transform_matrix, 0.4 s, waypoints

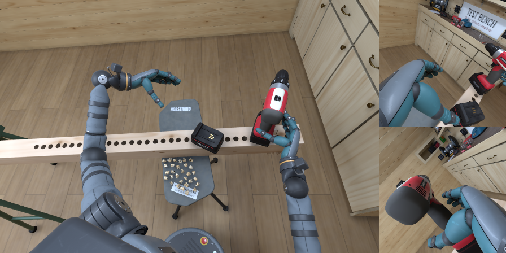R 596 106 1073, 15 98 -10, 99 -14 4, 91, tips 15 -5 124, 24 106 124, 4 98 125, -13 99 122, -28 100 105. L 427 425 1123, 25 -78 -57, -95 -31 0, 96, tips 15 11 123, 21 -104 124, 4 -105 126, -12 -105 122, -28 -102 103. Camera 198 -4 1706, 27 41 -87, 72 -69 -10
right matrix: -0.029 0.989 0.148 0.596 0.105 -0.144 0.984 0.106 0.994 0.044 -0.099 1.073; gripper: 0.091; thumb: 0.015 -0.005 0.124; index: 0.024 0.106 0.124; middle: 0.004 0.098 0.125; ring: -0.013 0.099 0.122; little: -0.028 0.100 0.105
left matrix: 0.176 -0.951 0.254 0.427 -0.544 -0.309 -0.780 0.425 0.820 -0.001 -0.572 1.123; gripper: 0.096; thumb: 0.015 0.011 0.123; index: 0.021 -0.104 0.124; middle: 0.004 -0.105 0.126; ring: -0.012 -0.105 0.122; little: -0.028 -0.102 0.103

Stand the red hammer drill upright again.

right matrix: -0.027 0.989 0.147 0.587 0.107 -0.143 0.984 0.044 0.994 0.042 -0.102 1.079; gripper: 0.086; index: 0.021 0.101 0.125
left matrix: 0.176 -0.951 0.255 0.427 -0.544 -0.310 -0.780 0.425 0.820 -0.002 -0.572 1.123; thumb: 0.015 0.011 0.124; ring: -0.012 -0.104 0.122; little: -0.028 -0.104 0.103
